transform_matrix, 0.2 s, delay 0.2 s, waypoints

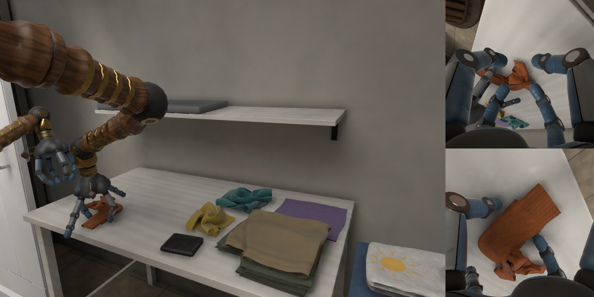R 596 168 18, 9 1 -100, -12 99 0, 81, tips 0 -51 179, 146 0 157, 0 50 179, -146 0 158. L 626 413 124, -7 -37 -93, 16 91 -38, 60, tips 0 39 179, 40 0 179, 0 -40 179, -39 0 179. Base. Camera -96 -759 545, 85 46 -25, 47 -88 -3
right matrix: -0.988 -0.120 0.093 0.596 -0.120 0.993 0.012 0.168 -0.094 0.001 -0.996 0.018; gripper: 0.081; thumb: 0.000 -0.051 0.179; index: 0.146 0.000 0.157; middle: 0.000 0.050 0.179; ring: -0.146 0.000 0.158
left matrix: -0.985 0.157 -0.068 0.626 0.171 0.912 -0.373 0.413 0.003 -0.379 -0.925 0.124; gripper: 0.060; thumb: 0.000 0.039 0.179; index: 0.040 0.000 0.179; middle: 0.000 -0.040 0.179; ring: -0.039 0.000 0.179
base: 0.000 0.000 0.000

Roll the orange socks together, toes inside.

right matrix: -0.988 -0.120 0.093 0.597 -0.119 0.993 0.013 0.168 -0.094 0.002 -0.996 0.018; gripper: 0.073; thumb: 0.000 -0.046 0.179; index: 0.147 0.000 0.157; middle: 0.000 0.046 0.179; ring: -0.146 0.000 0.157
left matrix: -0.986 0.152 -0.067 0.627 0.166 0.914 -0.369 0.413 0.005 -0.375 -0.927 0.125; gripper: 0.059; ring: -0.040 0.000 0.179
